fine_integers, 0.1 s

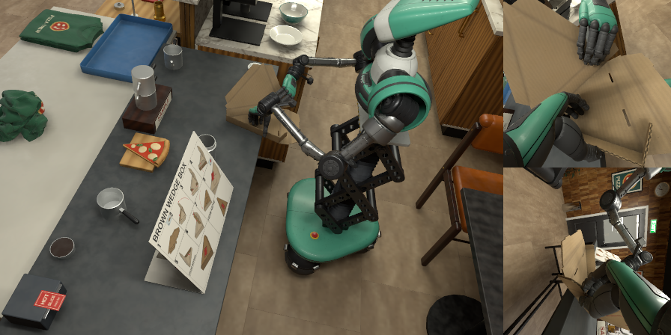R 401 -103 913, 62 34 -70, -29 94 20, 0, tips 14 34 124, 22 46 123, 4 47 124, -13 47 122, -27 49 109. L 449 48 903, -6 15 -99, -33 93 16, 71, tips 15 -2 124, 22 -89 125, 4 -86 125, -12 -85 122, -28 -87 109. Base. Camera 482 1262 2096, -1 -64 -77, -99 -11 10
40074,-10257,91296,-2584,23685,3830,0,1445,3363,12371,2226,4625,12332,386,4732,12366,-1251,4743,12229,-2746,4921,10871,44908,4823,90322,5200,-30556,-2470,7071,1473,-209,12420,2244,-8917,12479,437,-8643,12483,-1242,-8513,12174,-2751,-8703,10922,0,0,0

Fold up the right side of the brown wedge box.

40176,-10329,91068,-3278,23696,4203,0,1445,3263,12371,2226,4725,12332,386,4832,12366,-1251,4843,12229,-2746,5021,10871,44916,5142,88908,5288,-30398,-3212,6858,1471,-682,12402,2080,-9012,12524,418,-8734,12542,-1246,-8494,12173,-2756,-8707,10920,4,0,1
